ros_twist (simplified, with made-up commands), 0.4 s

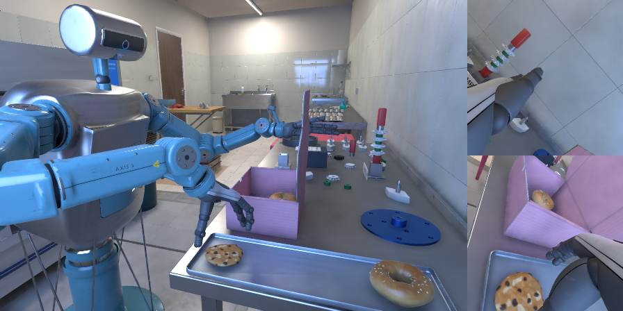R 524 -182 63, 0 0 -100, 66 75 0, 96, tips 15 -15 122, 21 109 123, 4 109 124. L 743 275 215, 51 -86 2, -86 -50 7, 30, tips 56 -104 74, 27 -144 97, 4 -153 102. Base. Camera 667 -702 380, -21 94 -26, 98 21 -2

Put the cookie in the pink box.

right_twist: {linear: {x: -0.001, y: -0.002, z: -0.087}, angular: {x: 0.00, y: 0.00, z: 0.02}}
right_gripper: {position: 0.096}
right_thumb: {thumb_x: 0.000, thumb_y: 0.006, thumb_z: 0.002}
right_index: {index_x: 0.000, index_y: -0.004, index_z: 0.001}
right_middle: {middle_x: 0.000, middle_y: -0.004, middle_z: -0.001}
left_twist: {linear: {x: 0.000, y: 0.000, z: 0.000}, angular: {x: 0.00, y: 0.00, z: 0.00}}
left_gripper: {position: 0.030}
left_thumb: {thumb_x: 0.000, thumb_y: 0.000, thumb_z: 0.000}
left_index: {index_x: 0.000, index_y: 0.000, index_z: 0.000}
left_middle: {middle_x: 0.000, middle_y: 0.000, middle_z: 0.000}
cmd_vel: {linear: {x: 0.000, y: 0.000}, angular: {z: 0.000}}
